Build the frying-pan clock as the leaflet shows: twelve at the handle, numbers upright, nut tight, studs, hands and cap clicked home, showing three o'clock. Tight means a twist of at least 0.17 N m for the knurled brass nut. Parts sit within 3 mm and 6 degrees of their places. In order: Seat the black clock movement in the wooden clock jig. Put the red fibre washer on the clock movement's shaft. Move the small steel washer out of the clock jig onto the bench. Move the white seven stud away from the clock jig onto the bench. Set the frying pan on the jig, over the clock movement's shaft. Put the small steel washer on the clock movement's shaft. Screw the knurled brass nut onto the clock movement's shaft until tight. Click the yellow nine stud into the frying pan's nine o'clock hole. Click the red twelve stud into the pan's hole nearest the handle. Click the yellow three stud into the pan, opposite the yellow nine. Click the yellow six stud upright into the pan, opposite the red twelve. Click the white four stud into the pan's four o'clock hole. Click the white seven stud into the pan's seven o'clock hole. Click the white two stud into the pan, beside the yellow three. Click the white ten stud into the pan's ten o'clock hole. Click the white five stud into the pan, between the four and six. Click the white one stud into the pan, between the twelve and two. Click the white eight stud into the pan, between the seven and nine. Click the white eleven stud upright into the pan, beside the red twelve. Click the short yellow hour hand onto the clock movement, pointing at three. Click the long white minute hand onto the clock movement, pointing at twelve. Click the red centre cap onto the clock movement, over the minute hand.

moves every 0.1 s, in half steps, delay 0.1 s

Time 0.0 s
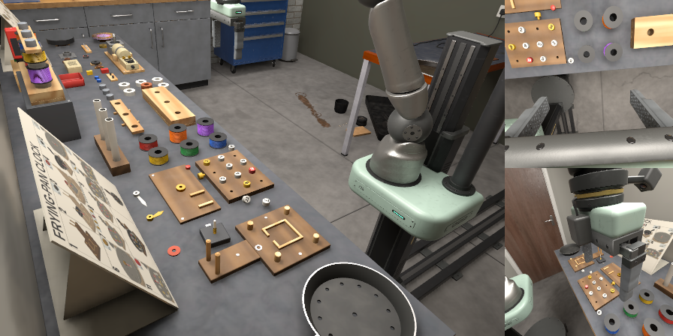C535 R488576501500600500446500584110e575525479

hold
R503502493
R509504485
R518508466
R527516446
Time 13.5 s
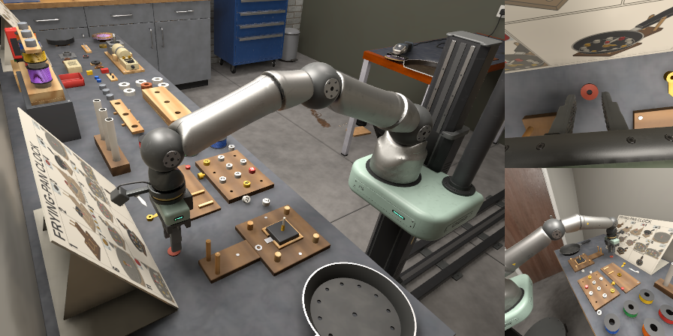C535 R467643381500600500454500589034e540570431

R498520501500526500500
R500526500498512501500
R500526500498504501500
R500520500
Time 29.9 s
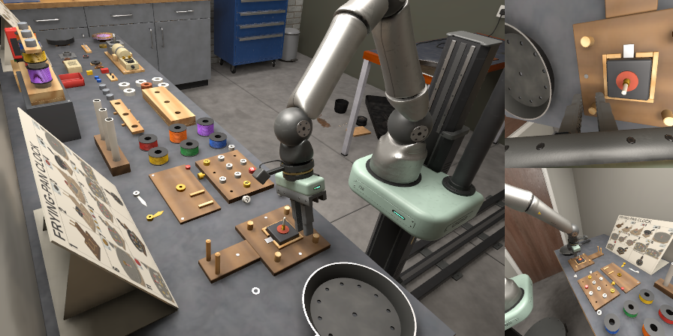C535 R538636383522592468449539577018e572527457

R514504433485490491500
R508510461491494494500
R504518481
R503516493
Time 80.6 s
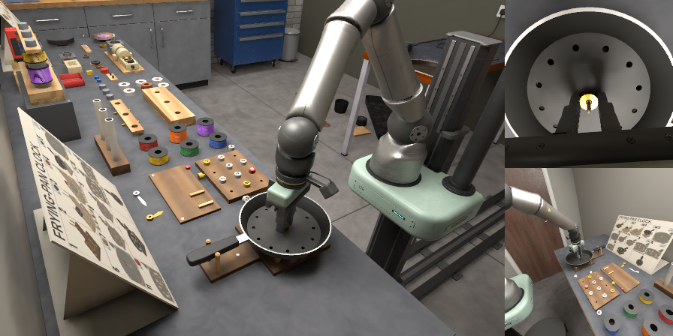C535 R527640394500600500438500422023e567530457

R500500500500548500500
R500500500500552500500
R501500502500552500500
R501500502500552500500
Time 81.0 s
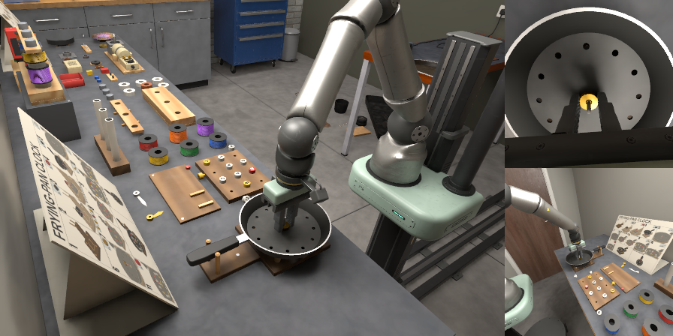C535 R527640394500600500413499451023e569529454

R501500502500552500500
R501500502502552499500
R501500502500552500500
R501500502500554500500
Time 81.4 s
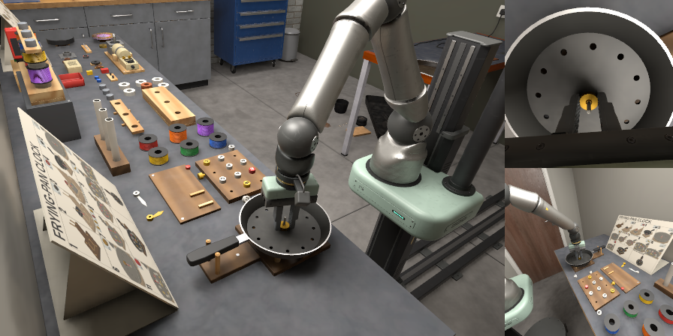C535 R527640394500600500401500489023e572528452

R500500500500554500500
R500500500500552500500
R500500500500552500500
R501500502500552500500
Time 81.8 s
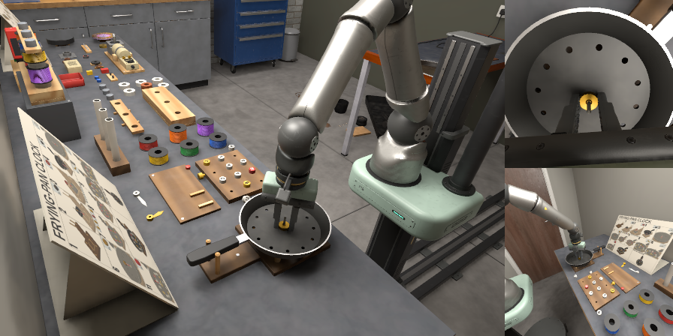C535 R527640394500600500405500530023e574527449

R501500502500552500500
R503500501500550500500
R502500499500552500500
R502500499502552499500
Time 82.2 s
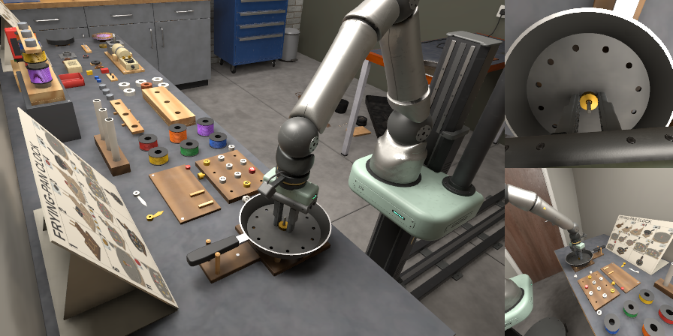C535 R527640394499600500424500565023e576527447

R503500501499552498500
R503500501500552500500
R501500502500552500500
R500500500499552498500
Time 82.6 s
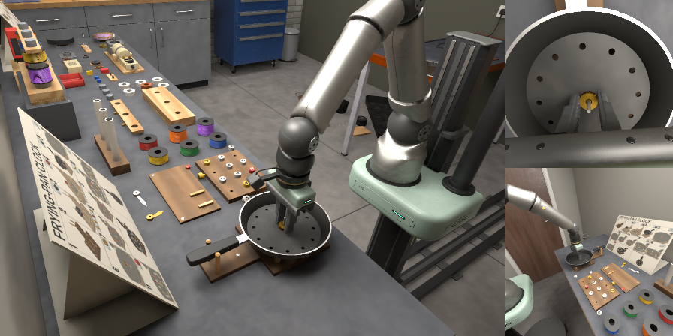C535 R527640394500600500456500590023e578526445

R500500500500552500500
R500500500500552500500
R500500500500552500500
R500500500500538500500
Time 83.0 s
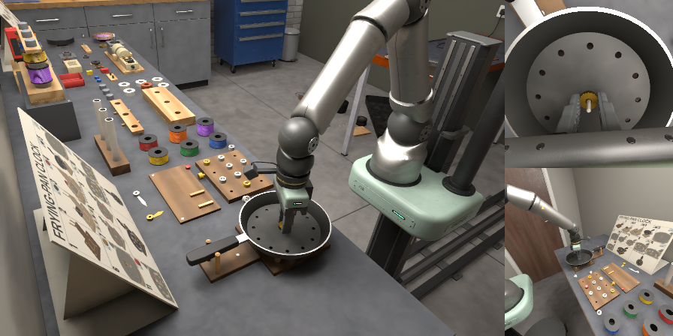C535 R527640394500600500489500599023e579526443

R500500500500524500500
R500500500500520500500
R498500501500520500500
R500500500500498500500
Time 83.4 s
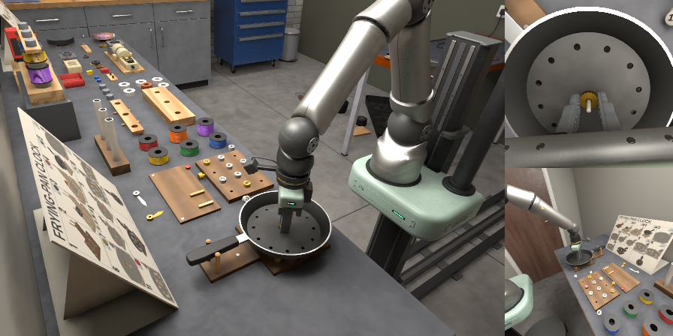C535 R527640394500600500510500599023e580526442

hold
hold
hold
hold
R502500499500512500500
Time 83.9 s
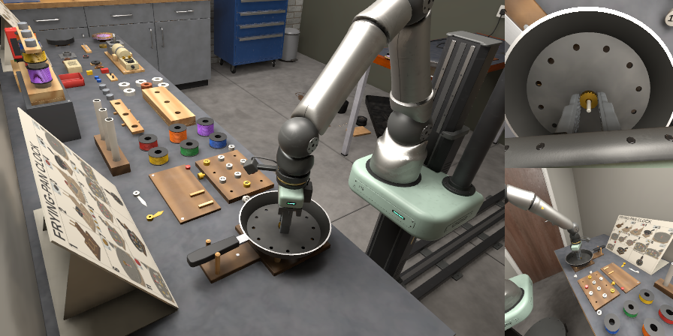C535 R527640394500600500506500600023e580526442

R502500499500530500500
R500500500500550500500
R500500500500564500500
R501500502500568500500
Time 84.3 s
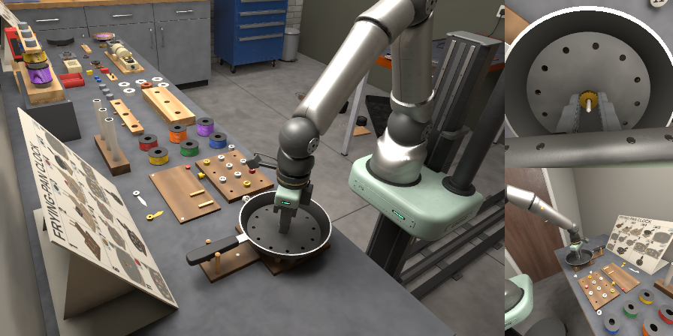C535 R527640393500600500533500594023e581526441

R501500502500568500500
R499500503500568500500
R499500503500566500500
R499500503502556499500
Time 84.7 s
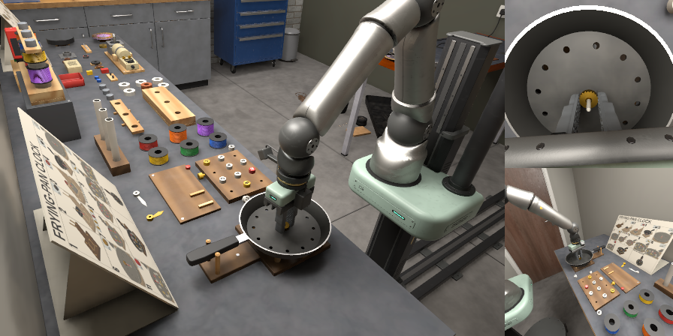C535 R527640393499600500579501561024e584526438

R501500502502540499500
R503500501500520500500
hold
hold
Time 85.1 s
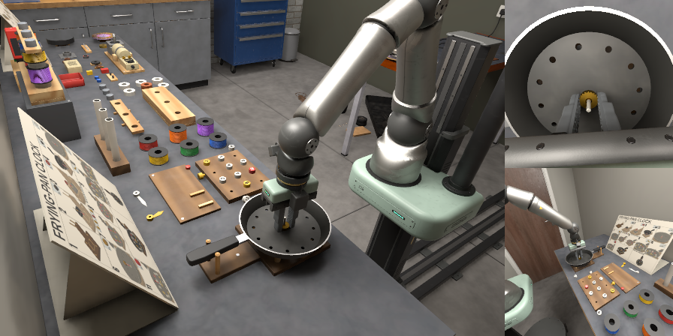C535 R527640393499600500589501545023e585526437

R501500502500500500510
hold
hold
hold
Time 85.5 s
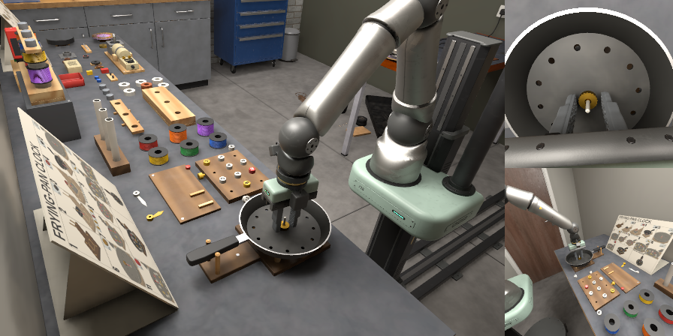C535 R527640394499600500589501545033e585526437

R502498499
R502488499
R499478503500500500496
R490468521500498500500
R479464540502494499500
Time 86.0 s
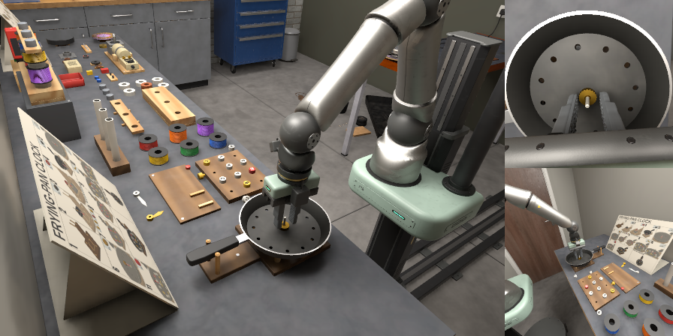C535 R527636395499600500589501546029e586524439

R465472566502490499500
R455484587500486500500
R450492598499486498500
R450496598500486500500
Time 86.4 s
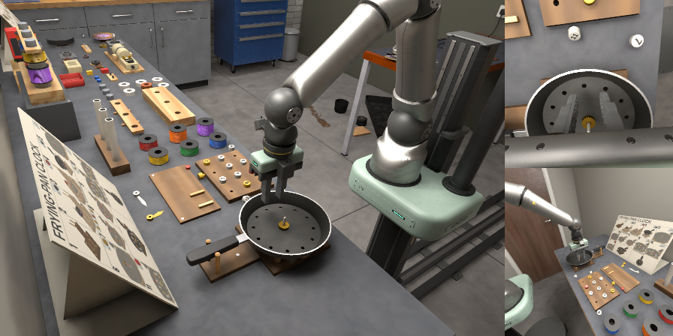C535 R518631413500600500584500554029e585523447

R449502596500484500500
R452508594500486500500
R459526580500488500500
R473540556501492502500
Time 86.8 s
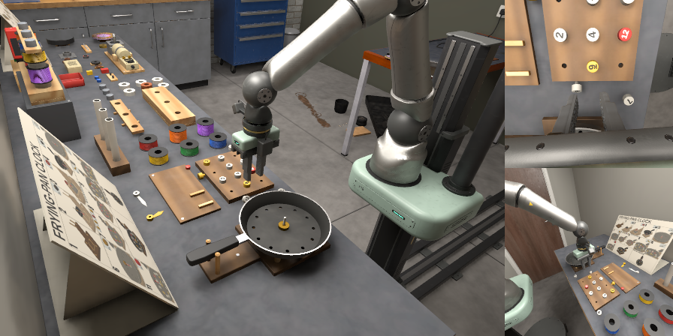C535 R508633432500600499579500562029e582523451

R484540530503496501500
R495528511
R498514501500500500500
hold
